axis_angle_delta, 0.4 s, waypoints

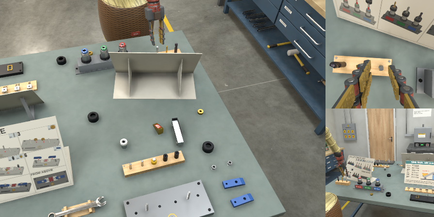R 550 18 129, 31 1 -95, 4 -100 0, 34. Base. Camera 1791 -471 1146, -59 26 -76, 36 93 4

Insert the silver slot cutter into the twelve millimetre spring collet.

position: 0.2 -0.3 -4.5; gripper: 2.5
base: 0.0 0.0 0.0
